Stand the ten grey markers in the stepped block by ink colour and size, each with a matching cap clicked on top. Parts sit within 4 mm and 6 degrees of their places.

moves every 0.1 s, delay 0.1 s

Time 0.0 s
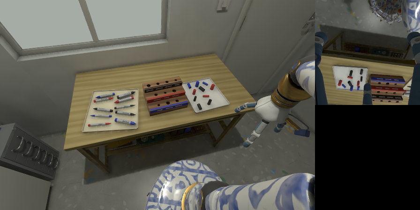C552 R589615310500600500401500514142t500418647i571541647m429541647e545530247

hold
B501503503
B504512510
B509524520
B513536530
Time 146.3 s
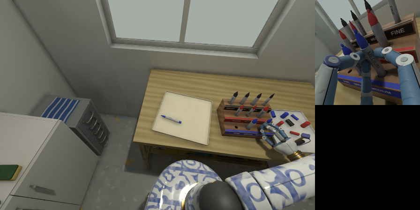C552 R640662336459497591546586523014t500487646i520510648m491502646e622595274

R499505500
R499506500
R500506500
R500505500
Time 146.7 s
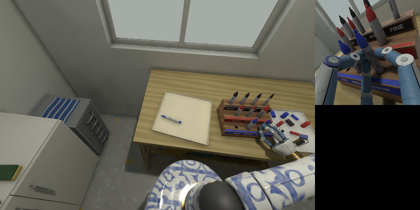C552 R639664336459497591545586523014t500487646i520510648m491502646e623597274

R500503500
hold
hold
Ri492497497
R500499500t500499500i493498497m503501498
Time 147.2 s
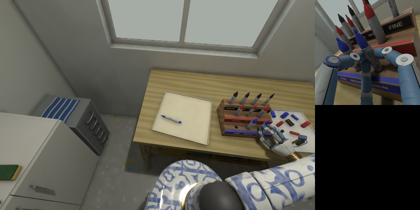C552 R639665336459497591546586523014t500487646i520510648m491502646e623598274

R500498500t500494501i497500498m496506500
R500497500t500489501i502502499m488510500
R500496500t500488501i503503499m487510500
R500495500t500491500i504502499m488509500
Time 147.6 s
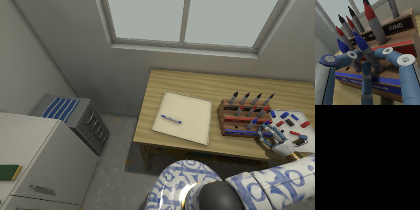C552 R639664336459497591546586523028t500477647i521512646m483508646e623597274

R500495500t500496500i502502500m490508501e498496504
R500495500t500499500i501501500m491507501
R500495500m494506501
hold
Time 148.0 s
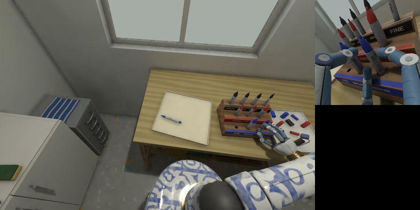C552 R640662336459498591546586523040t500473647i523514646m474515646e622595275

hold
Rm499501501
Rm500500501
Rm501500501
R502499496m502499500
R504497491m503498500e503499488
R507494486e504497481
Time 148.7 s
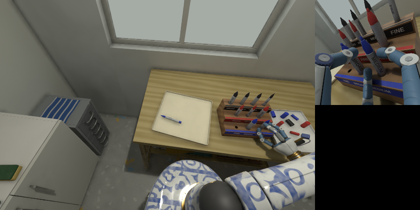C552 R640661335459498591545586523040t500473647i523514646m474516647e622595273

R508491483m502498499
R503483488499499500500
R497474495497497501500
R487464502494493503500
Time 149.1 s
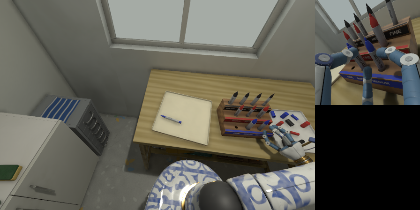C552 R641654330458499591545587522038t500473647i523514646m477514646e622589269

R479459506490490504500
R472462510488487504500t500504499i496497499m504497499
R467469511487486504500t500501500i500499500m500499500
R465481511486486503500t500504499i496497499m504497499
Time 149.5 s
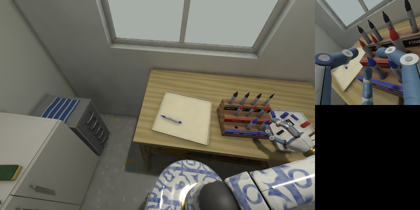C552 R632641333446508583538591516034t500475646i522512646m478513646e613573274

R465490511486486502500t500499501i501501501m499501501
R464496511485486502500
R464498512485487501500
R465499511485488500500t500499500
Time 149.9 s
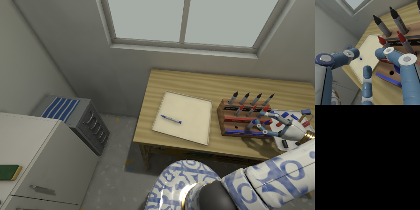C552 R617638337430522568532595502035t500474647i522513647m478513647e605564281

R465499511485488498500
R465499512485487497500
R463498512485487496500
R464498512485488496500i501500500
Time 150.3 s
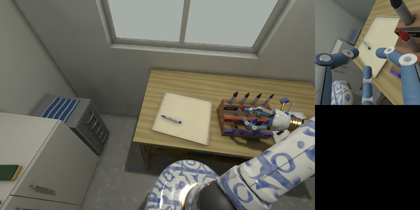C552 R602638341421537549536593488036t500474647i522513647m478513647e596559288

R464498512485489495500
R464499512485489493500
R464499511486489491500
R463498511487490490500
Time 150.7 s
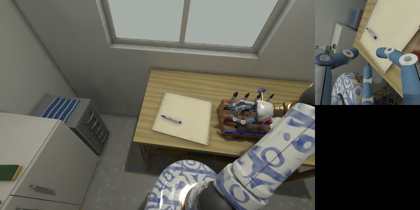C552 R587638345418552526546585475036t500474647i523513647m478513647e584553295

R463498511487490490500
R463499512488490489500
R463499512489490488500
R462499511490490486500
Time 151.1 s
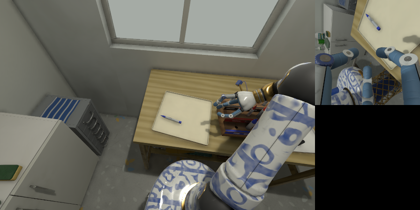C552 R572638350425566504562572469036t500474647i523513647m478513647e572549299

R462498511492491485500
R462498511494491484500
R462499511495491484500
R462501510497491483500
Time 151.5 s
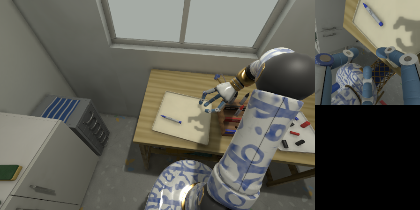C552 R557638354442580486580553471036t500474647i523513647m478513647e559546301

R461505510499491483500
R462513509501492483500
R462522510502492483500
R462531510505492483500
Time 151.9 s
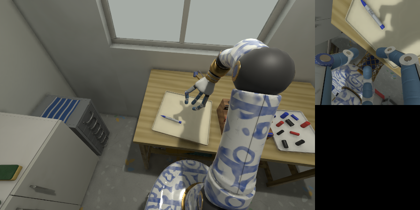C552 R542642358465591479593531481036t500474647i523513647m478513647e546545302

R462538509507492484500
R463541508510492486500
R465542508512491487500
R471538506513492490500
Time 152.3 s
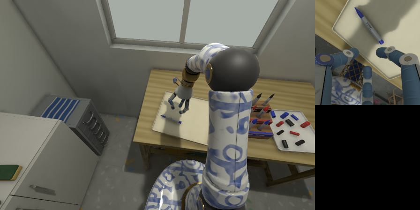C552 R527658362488598486599511495036t500474647i523513647m478513647e533548306

R478532504512493492500
R488523502509495495500
R495515501505497498500
hold
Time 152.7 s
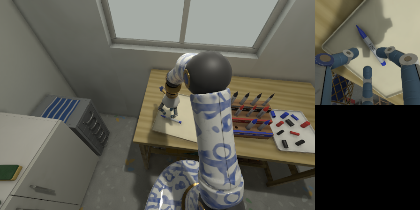C552 R519670364499600500600501505036t500474647i523513647m478513647e527551307

hold
R500500499
hold
R500501500
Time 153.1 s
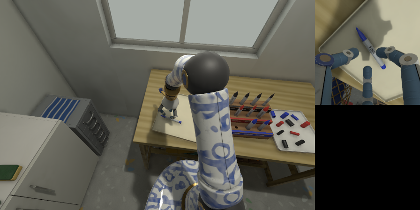C552 R519671364499600500600501505036t500474647i523513647m478513647e527551307

R499507499
R499515498
R499519498
R499519499
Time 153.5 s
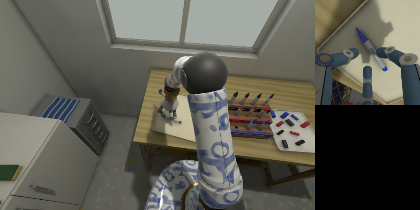C552 R519675364499600500600501505036t500474647i523513647m478513647e526553310

R499517499
R500515499
R501509500
hold
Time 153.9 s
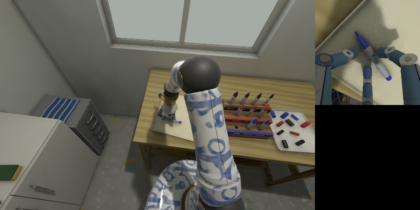C552 R519682363499600500600501505036t500474647i523513647m478513647e525556313

hold
Rt500503500i497499500m503498500
Rt500506500i495498500m505497500
Ri495497500
Rt500506500i495497500m505497500
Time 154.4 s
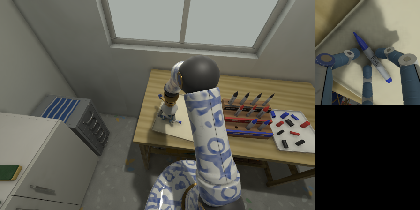C552 R519682364499600500600501505029t500478647i520512647m481511647e525556313

Rt500505500i495497500m505497500
Rt500505500i495497500m505497500
Rt500506500i495497500m505497500
Rt500506500i499499500m505497500
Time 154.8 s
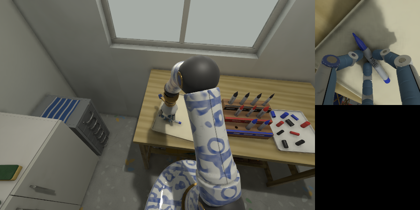C552 R519682364499600500600501505018t500483647i515509647m486508647e525556313

Rt500506499m505497499
Rt500507499m506497499
Rt500507499m506497499
Rt500506499
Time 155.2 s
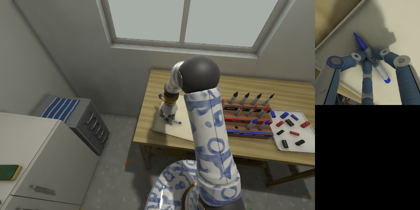C552 R519682364499600500600501505011t500489647i517510648m491505647e525556313

Rt500506499m505497499
Rt500504497i492495496m504498497
Rt500504497i491494496m505498497
Rm504498497
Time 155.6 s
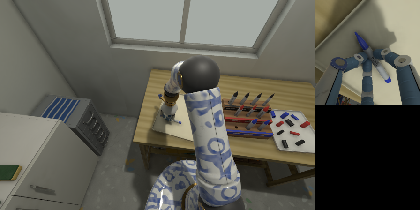C552 R519682364499600501600501505008t500492647i517510648m493503647e525556313

Ri492495497
hold
hold
R500495500
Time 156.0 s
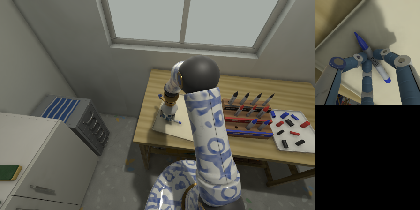C552 R519682364499600500600501505008t500491647i517510648m493503646e525556313

R500488500
R503477499499501501500
R507467498497503504500
R514459497495506508500
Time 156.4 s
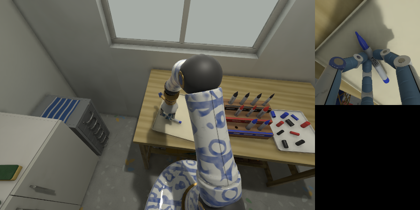C552 R520675363498600500600502504007t500491647i516510648m493503646e528552309

R520455496493509512500
R525455495494510514500
R528456494495511516500
R530465493496511516500
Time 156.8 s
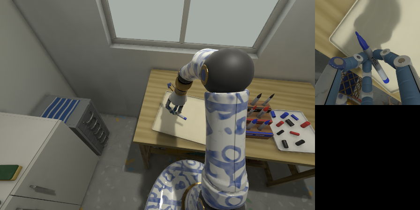C552 R527657361481598494598519491007t500491647i516510648m493503646e540544301

R530475494497511517500
R529487493500511517500
R529496493502511516500
R530500492503511516500
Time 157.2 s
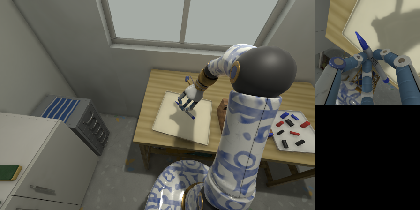C552 R540648358455589499586543474007t500491647i516510648m493503646e552542297

R530501492505511515500
R529501492507511515500
R529500492509511514500
R529501492510511513500
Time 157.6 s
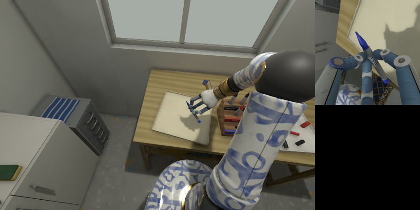C552 R550648355440579513573561467007t500491647i516510648m493503646e563543295

R529501491511511512500
R528501491511511511500
R528501491512511510500
R528501491513511508500
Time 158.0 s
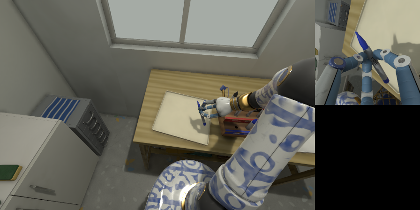C552 R563648352431562537554578469007t500491647i516510648m493503646e573545291

R527501491514512507500
R527501491514512506500
R527501491514512505500
R527502491515513504500
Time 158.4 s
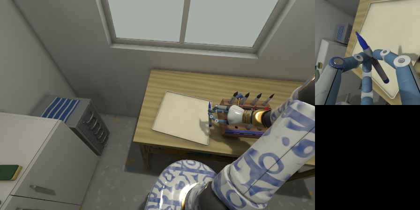C552 R573648349434549557543587476007t500491647i516510648m493503646e583548287

R527501492515513502500
R527501491514514501500
R526501491514514501500
R526501492514514500500
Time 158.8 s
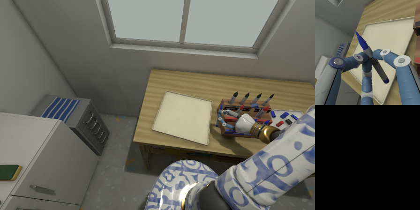C552 R584648346446533578537592487007t500491647i516510648m493503646e593553283

R526502492513514498500
R526502491513515497500
R526501491513515497500
R526501492512515496500
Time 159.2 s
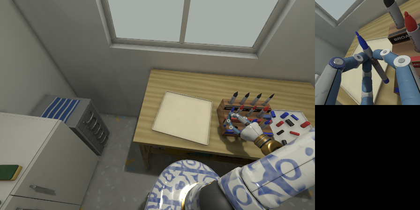C552 R595648343464517592539592497007t500491647i516510648m493503646e602559278

R526501493511515495500
R523503493511515495500
R518505494510514495500
R512506496507510496500
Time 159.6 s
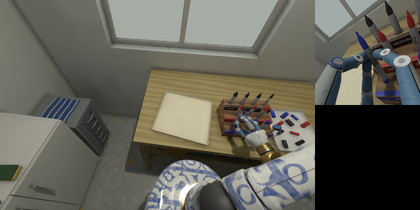C552 R606649340485504599545589503007t500491647i516510648m493503646e609567275

R506505498504506498500
R502502499502503499500
hold
R500500500
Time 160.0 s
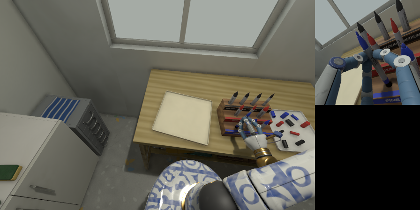C552 R609650339493499600548588504007t500491647i516510648m493503646e611570274

hold
hold
R498501499500500498500
R497503498501501496500
R498505499
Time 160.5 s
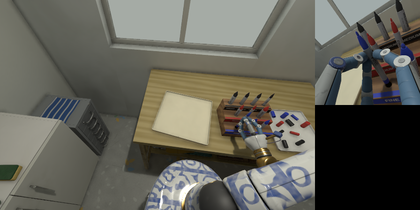C552 R608651339493499600550587504007t500491647i516510648m493503646e612571274

R500505500500500499500
R500505500
R500506499
R500506500
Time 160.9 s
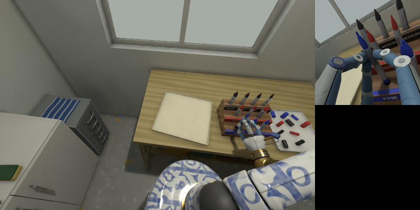C552 R608653339493499600551586505007t500491647i516510648m493503646e613573275

R500506500
R500506500
R500506500
R500506500
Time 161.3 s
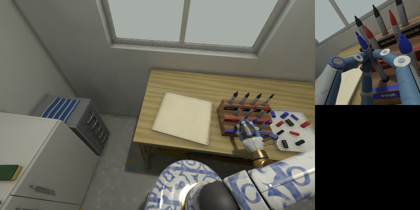C552 R608656339493499600551586505007t500491646i516510648m493503646e615576275

R500506500
R500505500
R500505499
R499506499
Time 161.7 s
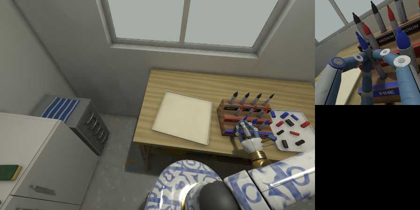C552 R608658339493499600551586505007t500492646i516510648m493503646e616578276

R500506500
R500506500
R500506500
R500506500
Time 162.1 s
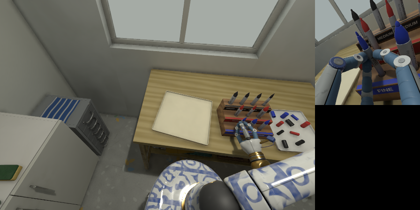C552 R608661339493499600551586505007t500492646i516510648m493503646e617581276

R500505500
R500503500
hold
hold
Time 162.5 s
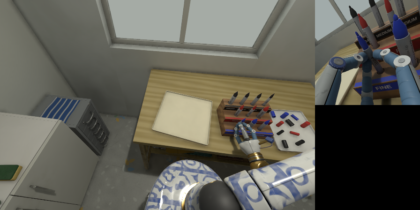C552 R608662339493499600551586505007t500492646i516510648m493503646e617582276

hold
Rt500502499i494496497m502500499
R500499499t500495500i498498498m496504500
R500498500t500487500i503501498m489508500
R500497500t500485500i505502499m487509501
R500497500m489507501
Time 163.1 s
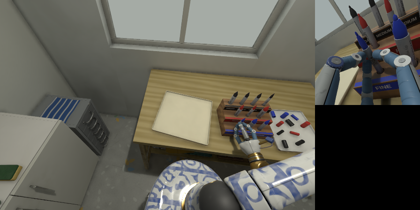C552 R608662339493499600551586505018t500483647i517510646m487507646e617582276

R500497500m494503500
Rt500499500m498501500
hold
hold
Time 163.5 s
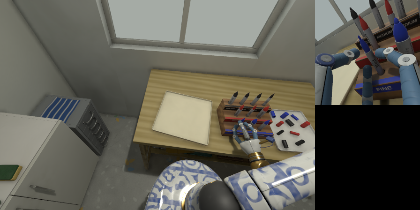C552 R608661339493499600551586504032t500476647i521512647m479512646e617581276

hold
hold
hold
hold
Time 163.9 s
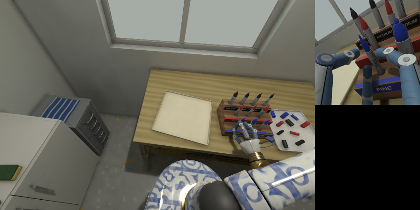C552 R608661339493499600551586505032t500476647i521512647m479512647e617581276

hold
R500498495
R501497490
R502494484
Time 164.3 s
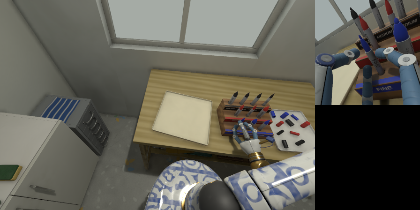C552 R608660337493499600551586504032t500476647i521512647m479512647e617580275

R502491482
R500482486
R500472494501498499500
R499462501502494495500
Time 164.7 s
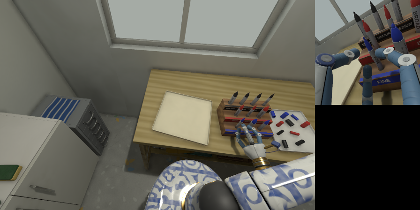C552 R608655331493499600551586504032t500476647i521512647m479512647e614573271

R498455504502490492500
R496452506502486490500
R495452508501485488500
R495454509500484488500
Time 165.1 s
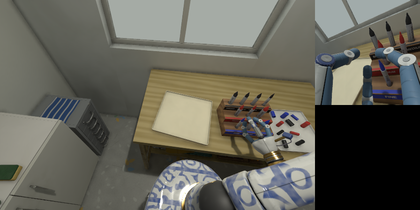C552 R607637333478499598560579515032t500476647i521512647m479512647e602556270

R495456509499484487500
R495465509498485487500
R494475510496486487500
R494486510495486487500
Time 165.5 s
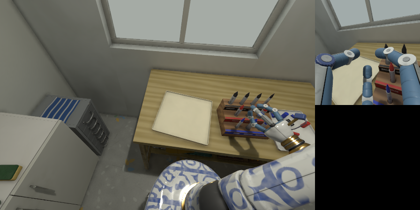C552 R605621337458508590569567526032t500476647i521512647m479512647e590546270

R494494510494487487500
R494498510493487487500
R494498510492487487500
R494498509491488487500
